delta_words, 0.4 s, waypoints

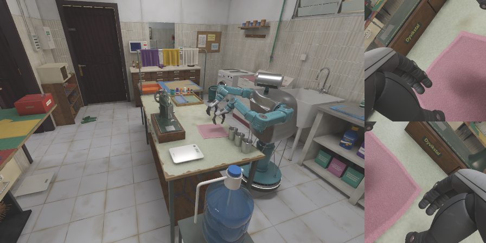R 290 670 1459, 1 100 1, -94 1 -34, 40, tips 15 19 124, 21 75 125, 4 74 125. L 319 670 1283, 1 100 0, 100 -1 0, 40, tips 15 -19 124, 21 -74 126, 4 -74 125. Base. Camera 1576, 0 46 89, 100 -1 0

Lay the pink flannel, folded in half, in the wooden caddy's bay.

R left 24 down 53 near 39 tipnear 1 ccw 2 tipleft 1 close 1t500499500i500500500m500501500 L left 22 down 53 near 38 ccw 1t500501500i500500500m500500500 B500500500
